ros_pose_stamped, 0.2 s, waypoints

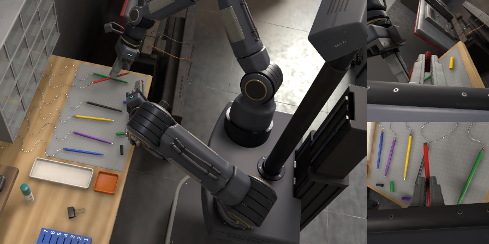R 543 -246 97, 30 54 -79, 35 -83 -43, 7. L 443 -216 103, 22 -96 -19, -55 4 -84, 9. Camera 294 702 1373, -1 -54 -84, -98 -17 12
right_pose: {position: {x: 0.5434, y: -0.2462, z: 0.0969}, orientation: {x: -0.936, y: -0.131, z: -0.198, w: 0.259}}
right_gripper: {position: 0.0066}
left_pose: {position: {x: 0.4430, y: -0.2165, z: 0.1033}, orientation: {x: 0.293, y: -0.714, z: 0.628, w: 0.101}}
left_gripper: {position: 0.0092}

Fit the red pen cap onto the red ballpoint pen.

right_pose: {position: {x: 0.5411, y: -0.2445, z: 0.1009}, orientation: {x: -0.930, y: -0.144, z: -0.183, w: 0.285}}
right_gripper: {position: 0.0000}
left_pose: {position: {x: 0.4439, y: -0.2518, z: 0.1033}, orientation: {x: 0.145, y: -0.760, z: 0.624, w: 0.109}}
left_gripper: {position: 0.0000}
